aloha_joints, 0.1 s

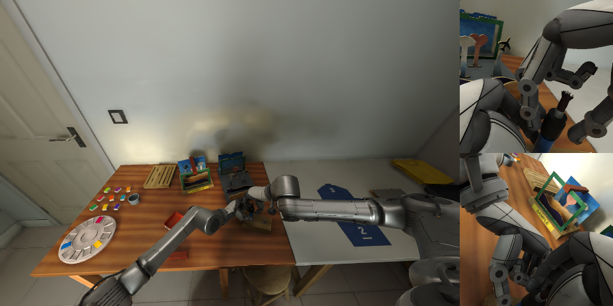R joints 34 64 -63 129 35 -52 41, 519 -198 120, -1 0 -100, 78 63 -1, 27, tips 15 29 134, 25 72 136, 7 72 135, -11 44 71. L joints 28 13 -45 83 -134 35 -136, 522 -192 73, -20 -76 -62, -97 26 0, 3, tips 16 -37 133, 18 -65 135, 7 -48 67, -11 -47 60. Torso joints 792. Base. Camera 141 -20 726, 79 -16 -59, -19 -98 0
[0.493, 0.219, -0.784, 1.454, -2.333, 0.607, -2.371, 0.03, 0.016, -0.037, 0.133, 0.018, -0.065, 0.135, 0.007, -0.048, 0.067, -0.011, -0.047, 0.060, 0.596, 1.123, -1.094, 2.255, 0.607, -0.903, 0.708, 0.26, 0.015, 0.029, 0.134, 0.025, 0.072, 0.136, 0.007, 0.072, 0.135, -0.011, 0.044, 0.071, 0.792, 0.000, 0.000, 0.000]

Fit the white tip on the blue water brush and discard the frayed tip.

[0.493, 0.219, -0.784, 1.452, -2.331, 0.605, -2.372, 0.00, 0.017, -0.075, 0.114, 0.026, -0.023, 0.110, 0.007, -0.048, 0.067, -0.011, -0.047, 0.060, 0.491, 0.990, -1.021, 2.292, 0.330, -1.235, 1.098, 0.23, 0.015, 0.031, 0.134, 0.025, 0.069, 0.136, 0.007, 0.069, 0.135, -0.011, 0.044, 0.072, 0.792, 0.000, 0.000, 0.000]
